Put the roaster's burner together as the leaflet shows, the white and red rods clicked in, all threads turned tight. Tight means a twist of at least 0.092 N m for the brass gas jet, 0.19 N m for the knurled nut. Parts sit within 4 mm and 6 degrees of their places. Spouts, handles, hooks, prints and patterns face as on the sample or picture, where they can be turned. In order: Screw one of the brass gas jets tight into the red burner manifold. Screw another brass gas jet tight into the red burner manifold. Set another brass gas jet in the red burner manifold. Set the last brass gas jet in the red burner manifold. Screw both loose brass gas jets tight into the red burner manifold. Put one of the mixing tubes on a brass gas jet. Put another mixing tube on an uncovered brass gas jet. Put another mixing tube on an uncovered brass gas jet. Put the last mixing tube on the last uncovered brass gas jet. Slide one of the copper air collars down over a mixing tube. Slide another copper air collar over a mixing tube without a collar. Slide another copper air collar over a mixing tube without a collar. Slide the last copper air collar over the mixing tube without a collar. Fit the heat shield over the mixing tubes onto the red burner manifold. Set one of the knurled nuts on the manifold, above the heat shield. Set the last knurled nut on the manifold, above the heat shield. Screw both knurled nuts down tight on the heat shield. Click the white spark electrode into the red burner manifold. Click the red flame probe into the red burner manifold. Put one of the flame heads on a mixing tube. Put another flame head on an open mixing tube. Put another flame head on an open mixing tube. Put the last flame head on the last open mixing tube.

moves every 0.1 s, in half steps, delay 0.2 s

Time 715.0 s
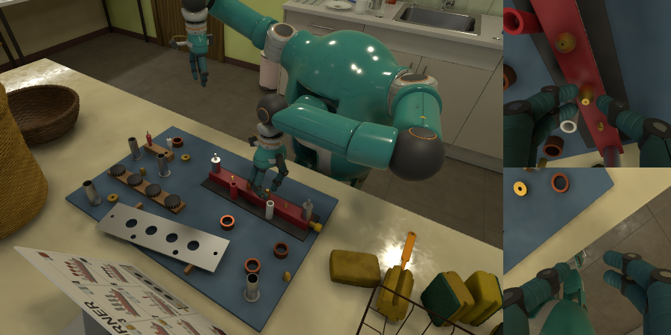C542 R465618491500600500463500593034t500473646i512525647m488525647e464577563 L517652401501600492578504563019t500518645i512483646m488482647e576588361

L499498501498394509500
L497496500498396509500
L497496500498396509500
L497498500499396507500e500490503
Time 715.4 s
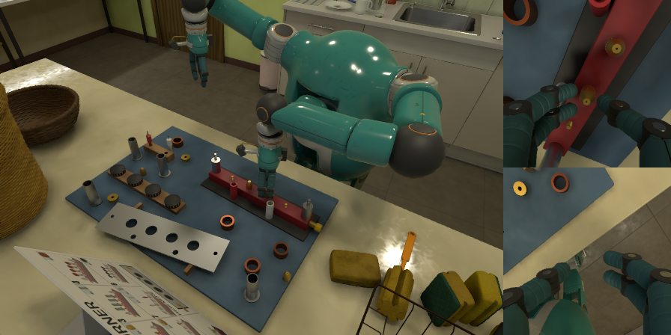C542 R464618491500600500463500593034t500473646i512525647m488525647e463577563 L517652402501600492519508598020t500519646i512482647m488482647e576586362

L499498499499396510500
L499498499498394509500
L500500500499394507500
L499498499498396509500e499488501
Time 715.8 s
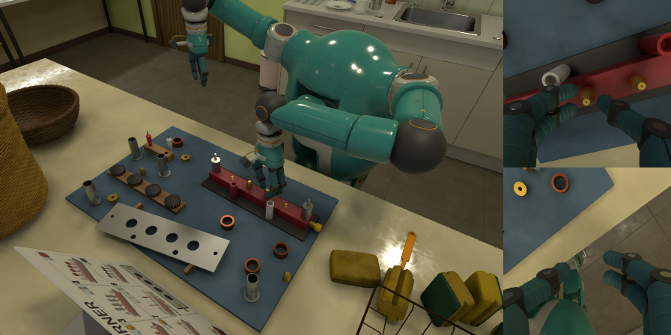C542 R465618491500600500463500593034t500473646i512525647m488525647e464577563 L516651401501600492436507577020t500519646i512482647m488482647e576584362

L500500497498396509500
L501500499498396509500
L501498499498396509500
L501502499499396507500e502488504
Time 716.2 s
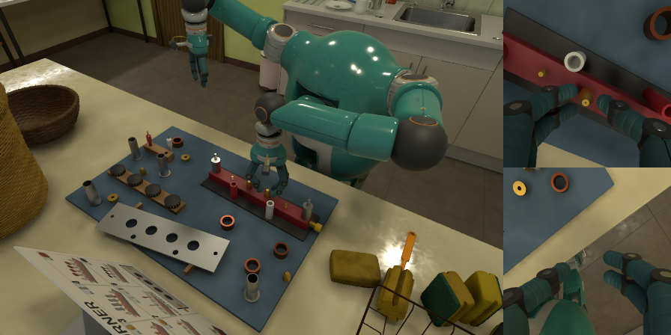C542 R464618491500600500463500593034t500473646i512525647m488525647e463577563 L516651401501600493400502508020t500519646i512482647m488482647e576583363

L501502499499394507500
L500500500498394509500
L503504500498396509500
L500502500498396509500
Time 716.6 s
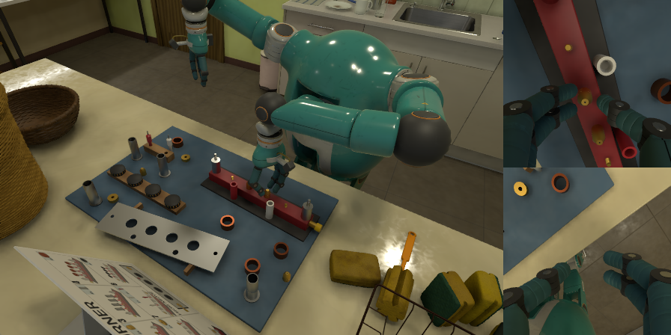C542 R465618491500600500463500593034t500473646i512525647m488525647e464577563 L516651401501600493424496435020t500519646i512482647m488482647e576580363

L500502500498396509500
L501504501499394507500e499488504
L501504501499400507500
L500508500498424506500
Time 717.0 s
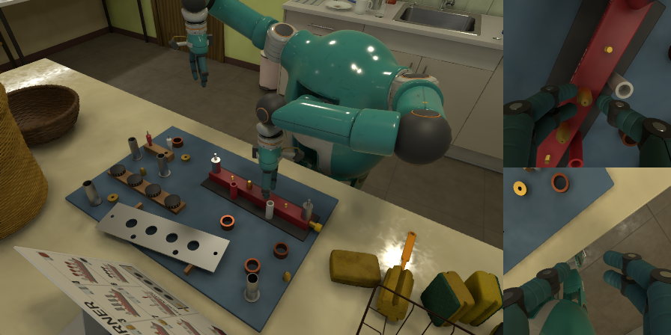C542 R465618491500600500463500593034t500473646i512525647m488525647e464577563 L516652401501600492493493401020t500519646i512482647m488482647e576580363

L503514500499452504500
L501510501500476503500
L500504500
hold
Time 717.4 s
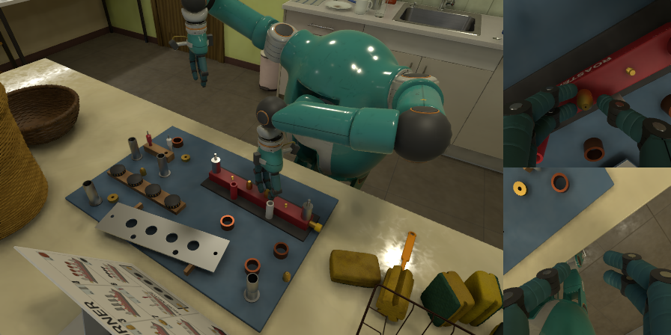C542 R464618491500600500463500593034t500473646i512525647m488525647e464577563 L517654401501600492541493409020t500519646i512482647m488482647e576579364

hold
Lt500495500i500505500m500505500
Lt500494500i500506500
Lt500494500i500506500m500505500
Lt500497499i500503499
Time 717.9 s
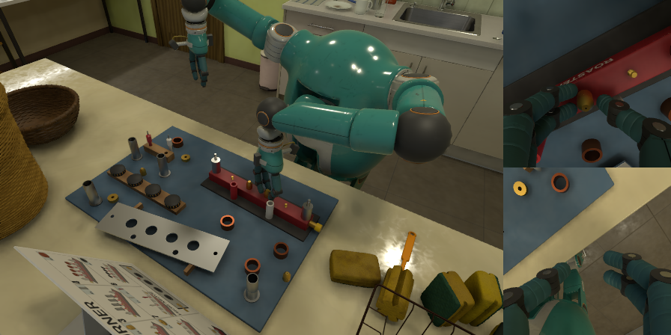C542 R465618491500600500463500593034t500473646i512525647m488525647e464577563 L517654401501600493543493410018t500518646i512483647m488483647e576579364

L499500501t500494497i500504498m500504498
Lt500489494i500508496m500508496
L499500501501506499500t500485493i500510496m500511495
L499500501501542496500
L497500500501582493500
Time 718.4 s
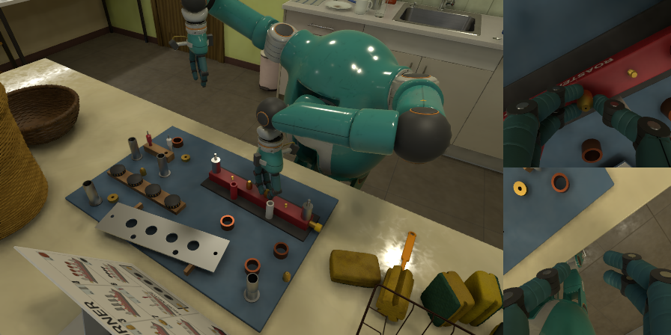C542 R465618491500600500463500593034t500473646i512525647m488525647e464577563 L517654401501600493543493410009t500514646i512488646m488487646e576579364

L497500500501600493500
L499498501501602493500e499502499
L499498501502602491500
L499500501502602491500
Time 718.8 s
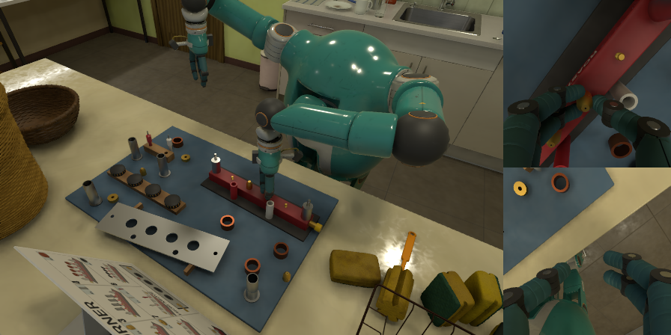C542 R465618491500600500463500593034t500473646i512525647m488525647e464577563 L516654401502600492493493401007t500513645i512490646m488488646e576581363

L499500501501602493500
L499500501501602493500
L499500501502602491500e500502500
L500500503502602491500
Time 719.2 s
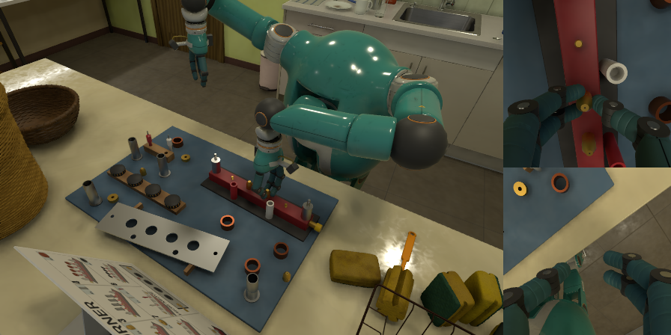C542 R464618491500600500463500593034t500473646i512525647m488525647e463577563 L516654401501600492426496433006t500512645i512490646m488488646e575582363

L501500501502604491500
L501500501502604491500
L501500501501602493500
L501500501501602493500e500500500
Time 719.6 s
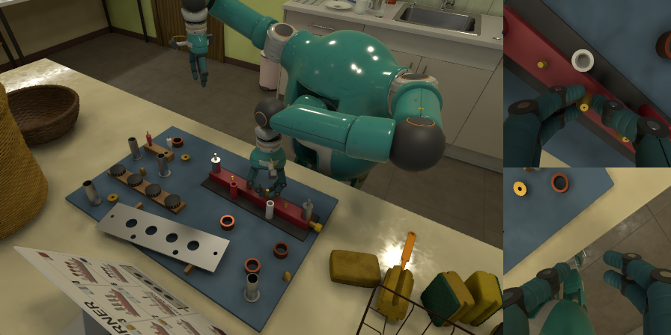C542 R464618491500600500463500593034t500473646i512525647m488525647e464577563 L516654401501600493400502504006t500512645i512490646m488488646e575584363

L503500500501602493500
L503500500502602491500
L501500499502602491500
L501500499501602493500
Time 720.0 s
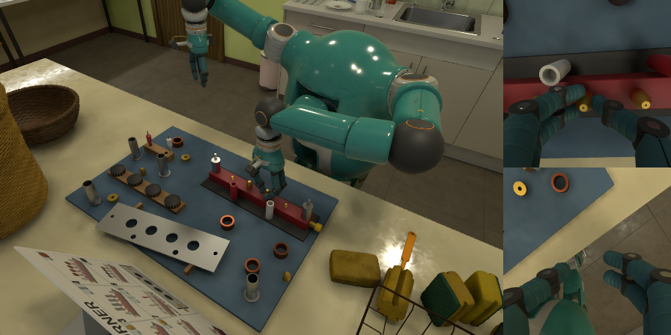C542 R464618491500600500463500593034t500473646i512525647m488525647e464577563 L516654402501600493432506573006t500512645i512490646m488488646e575585363

L501500499501602493500
L501500499500602492500e500500500
L500500497500600492500
L500500497502602491500
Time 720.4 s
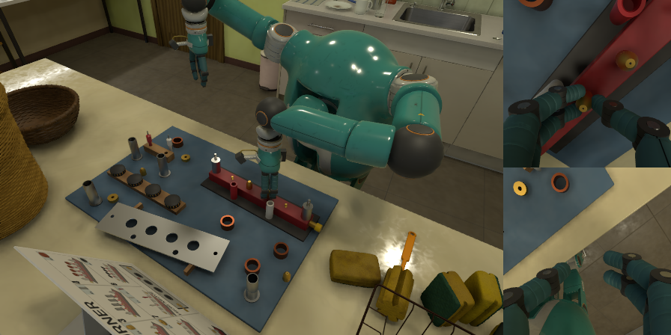C542 R465618491500600500463500593034t500473646i512525647m488525647e464577563 L516654402501600493502507600006t500512645i512490646m488488646e575587362

L501500496502602491500
L500500497501602493500
L500500497501602493500e501500499
L498498496501602493500i500507497m500511495
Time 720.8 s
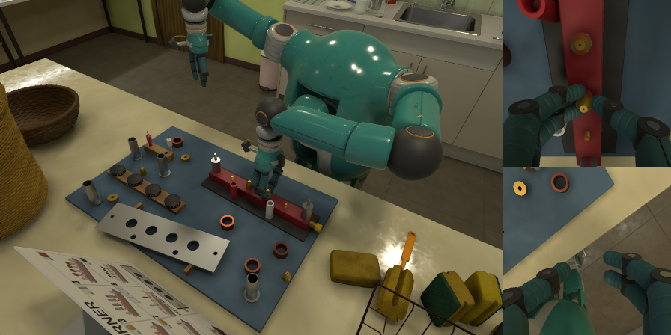C542 R465618491500600500463500593034t500473646i512525647m488525647e464577563 L517654402501600493571504570006t500512645i512490646m488488646e576588362

L498498496501602493500
L497500497501596493500
L497500497501560496500
hold
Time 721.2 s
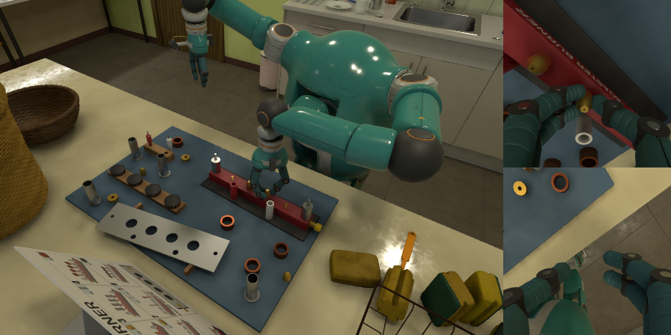C542 R465618491500600500463500593034t500473646i512525647m488525647e463577563 L517654402501600493599500511006t500512645i512490645m488488646e576589361

L497498500500502500500
hold
Lt500490496i500505499m500508497
Lt500496499i500502500m500503499
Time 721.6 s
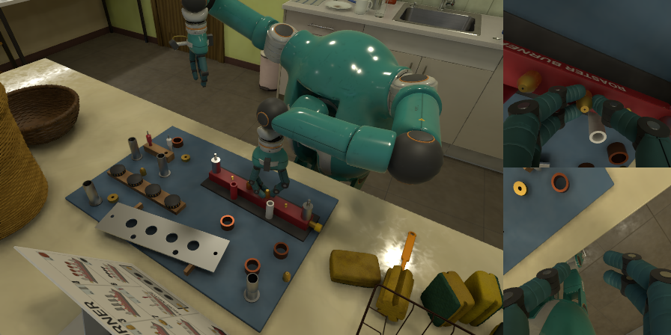C542 R465618491500600500463500593034t500473646i512525647m488525647e464577563 L517654402501600493597497474006t500512645i512490645m488488646e576589361

Lt500501500i500499500m500499500
Lt500502500i500498500m500498500
Lt500503500i500496500m500497500
Lt500502499i500496500m500497500
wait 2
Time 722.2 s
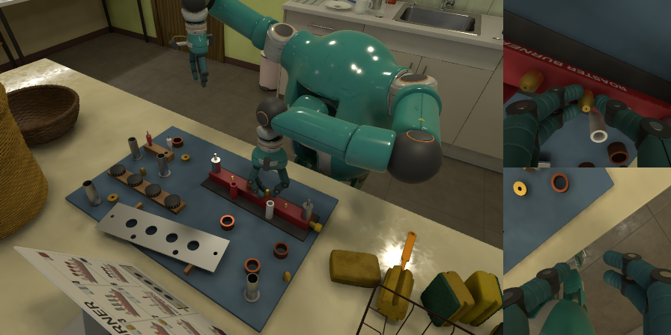C542 R464618491500600500463500593034t500473646i512525647m488525647e464577563 L517654402501600493597497475013t500516646i512488646m488485646e576589361

L500500500500498500500
L500494500500484500500t500501500i500498500m500499500
L500486500500466503500i500497500
L500488500498436506500t500502501i500497501e503484503
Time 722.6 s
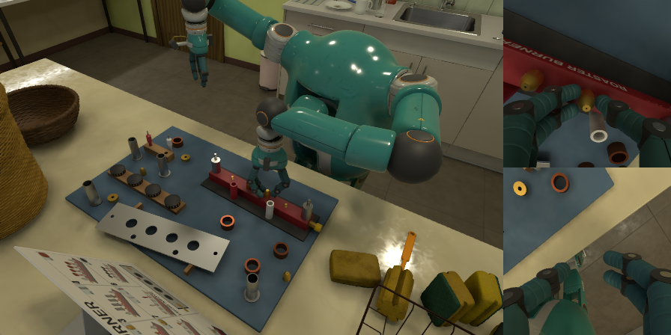C542 R465618491500600500463500593034t500473646i512525647m488525647e463577563 L517654402501600493597497477015t500517645i512485646m488484646e576589361

L501494501498410506500e500484503
L500496503499400507500m500499501
L499500501498396509500m500499500
L497496500498396509500
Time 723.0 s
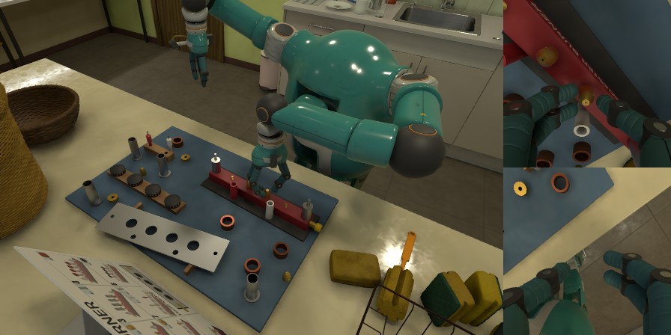C542 R465618491500600500463500593034t500473646i512525647m488525647e464577563 L517652402501600493596501530019t500519645i512482647m488483646e576586362

L499496501498396509500e500488503
L500498500498396509500
L499498499498396509500
L499500499500396508500
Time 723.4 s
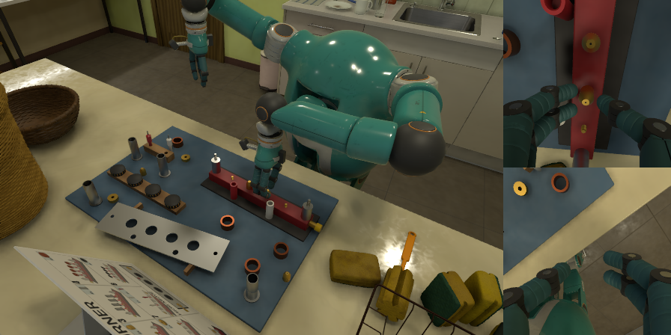C542 R465618491500600500463500593034t500473646i512525647m488525647e464577563 L516651402501600492546506588020t500519646i512482647m488482646e576585362

L499498499498396509500e500488503
L500498500498396509500
L499500501498396509500
L500502500499396507500
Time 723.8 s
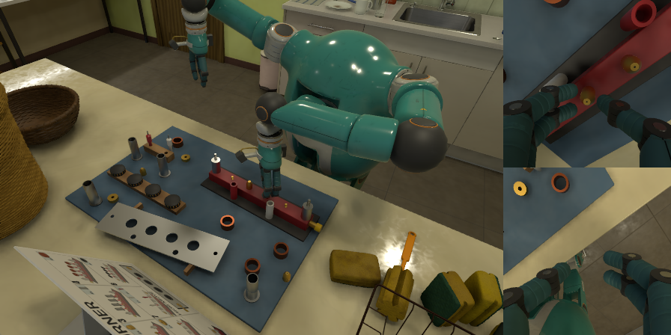C542 R464618491500600500463500593034t500473646i512525647m488525647e464577563 L516651402501600492479508598020t500519646i512482647m488482646e576584363

L500500497499396507500e500488503
L500500497498396509500
L500500500498396509500
L500500500498396509500
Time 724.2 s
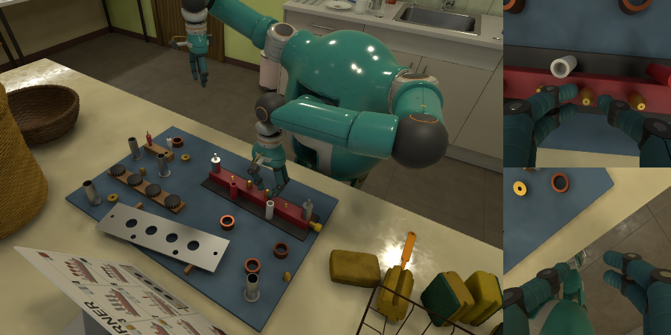C542 R464618491500600500463500593034t500473646i512525647m488525647e464577563 L516651401501600492411505546020t500519646i512482647m488482646e576582363

L500500497498396509500
L501500499498396509500e501486501
L501502499499396507500
L501502499499396507500
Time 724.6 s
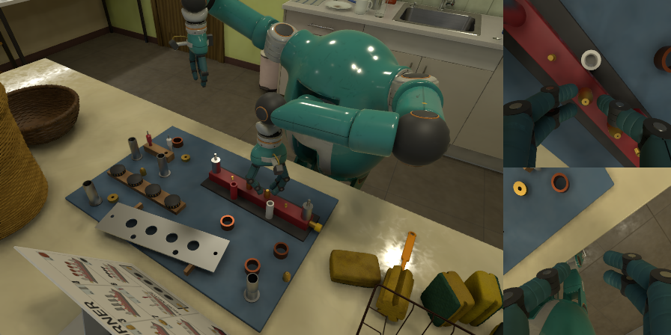C542 R464618491500600500463500593034t500473646i512525647m488525647e464577563 L516651401501600492405499469020t500519646i512482647m488482646e576580363

L501500499498396509500
L503502500498396509500e502488504
L501502501498396509500
L501502501498396509500
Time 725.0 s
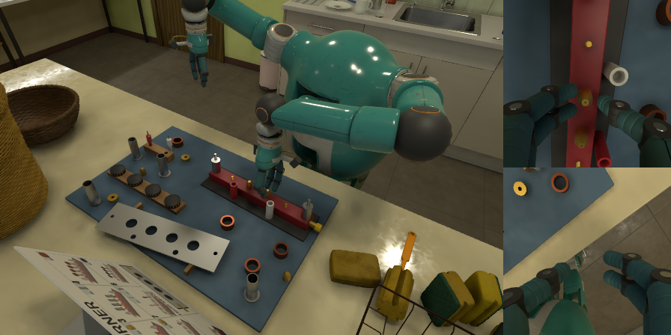C542 R465618491500600500463500593034t500473646i512525647m488525647e463577563 L516652401501600492454494411020t500519646i512482647m488482646e576578364

L501506501499400507500
L500510500500424506500
L500514500499452504500e499496501
L500510500500476503500
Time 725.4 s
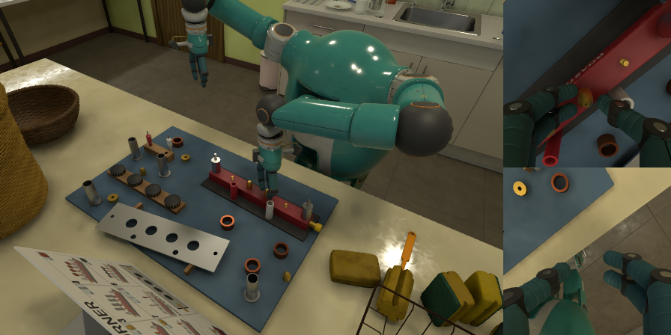C542 R464618491500600500463500593034t500473646i512525647m488525647e464577563 L517652401501600492527492404020t500519646i512482647m488482646e576577365

hold
hold
L500500500500500500500t500495500i500504500m500503500
Li500505500m500504500
Lt500495500i500505500m500504500
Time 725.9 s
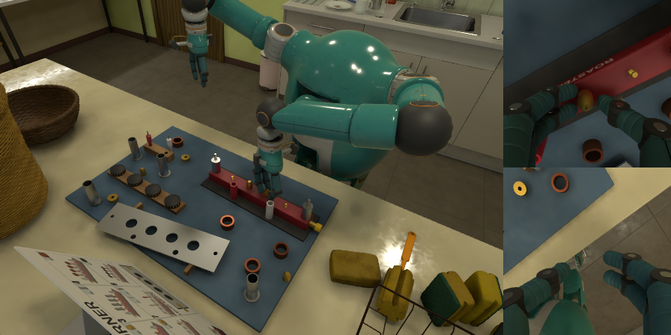C542 R465618491500600500463500593034t500473646i512525647m488525647e464577563 L517654401501600493542493409020t500519646i512482647m488482646e576576365

Lt500495500i500505500m500504500
Lt500500499i500504500m500504500
Lt500498499i500501500m500502500
Lt500493497i500504498m500503498
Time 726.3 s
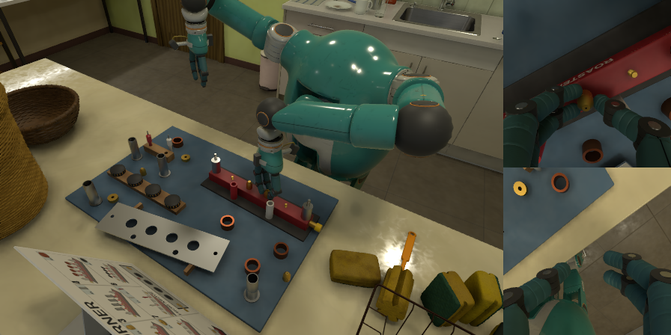C542 R465618491500600500463500593034t500473646i512525647m488525647e464577563 L517654401501600493542493410011t500515646i512487647m488486646e576576365

Lt500487495i500508496m500507497
L500500500500508500500t500483493i500510495m500510496
L499500501500542497500
L497500500501580493500m500510496
L497500500502600491500i500508497
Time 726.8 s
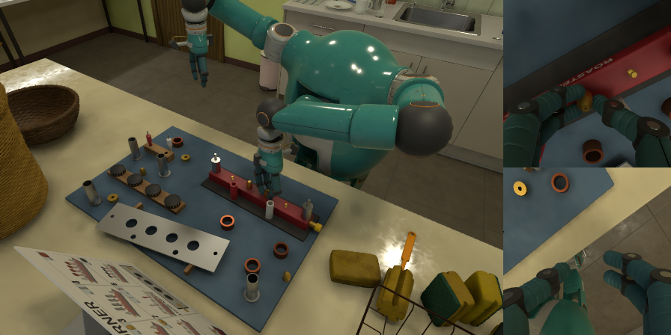C542 R465618491500600500463500593034t500473646i512525647m488525647e464577563 L517654401501600493540493409007t500513645i512490646m488488646e576576365

L499500501502604491500
L499500501501602493500e499504499
L497500503501602493500
L499500504502602491500
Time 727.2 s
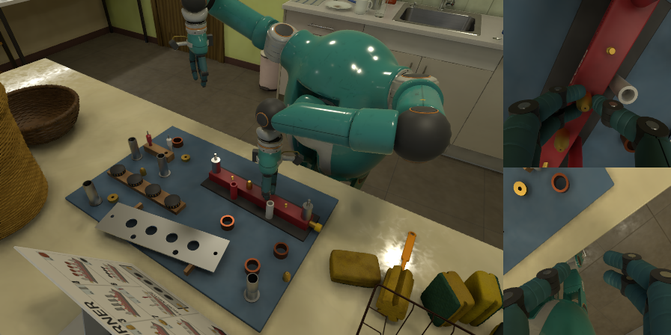C542 R464618491500600500463500593034t500473646i512525647m488525647e464577563 L516654401501600493474493404006t500512645i512490646m488488646e576579364

L500500503502604491500
L500500503502604491500
L500500503501602493500e497504500
L500500503501602493500
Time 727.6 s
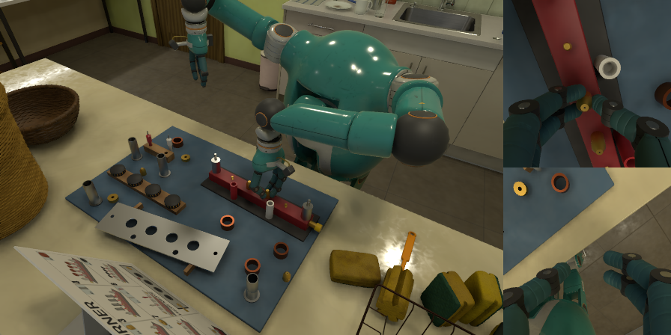C542 R464618491500600500463500593034t500473646i512525647m488525647e463577563 L516654401501600493414497449006t500512645i512490646m488488646e575581363

L503500503502604491500
L503500503501604490500
L503500503499602492500e499502501
L501500501501602493500
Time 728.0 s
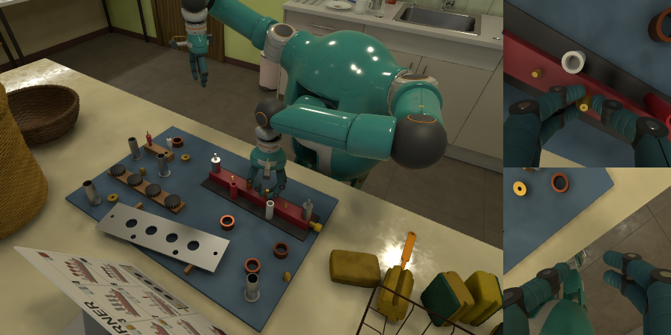C542 R464618491500600500463500593034t500473646i512525647m488525647e463577563 L516654401501600493403502524006t500512645i512490646m488488646e575582363

L503500500502602491500
L503500500502602491500
L503500500499602492500t500487494m500512495
L504500498499602492500e500502500
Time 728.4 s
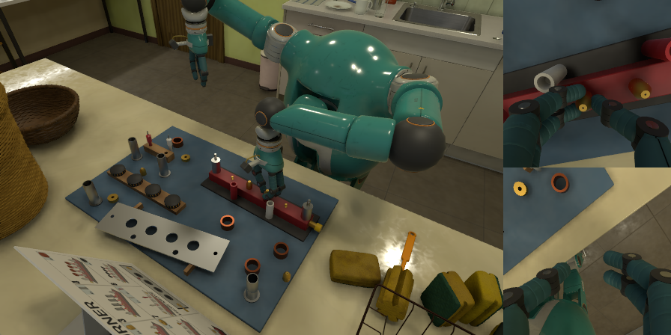C542 R465618491500600500463500593034t500473646i512525647m488525647e464577563 L516654402501600493447506585006t500512645i512490646m488487646e575584363

L503500497502602491500
L503500497502602491500
L501500496501602493500
L501500496501602493500e501500499
